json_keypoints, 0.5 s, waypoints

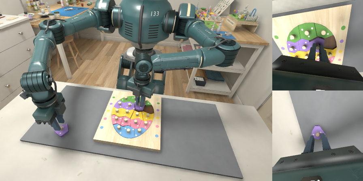R 606 -230 57, -1 -1 -100, -99 -16 1, 24. L 421 58 59, 0 0 -100, 32 95 0, 12. Base. Camera 885 113 529, -75 -12 -65, -19 98 4
{"right": {"points": [606.9, -229.3, 177.1, 627.5, -226.4, 56.9, 583.8, -233.4, 57.3]}, "left": {"points": [421.5, 58.8, 178.6, 426.3, 73.7, 58.5, 416.0, 43.1, 58.7]}, "base": [0.0, 0.0, 0.000]}

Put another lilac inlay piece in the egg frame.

{"right": {"points": [606.0, -229.4, 165.7, 626.6, -226.4, 45.4, 582.9, -233.5, 45.9]}, "left": {"points": [421.4, 58.9, 173.4, 424.5, 68.2, 53.4, 418.0, 48.8, 53.5]}}
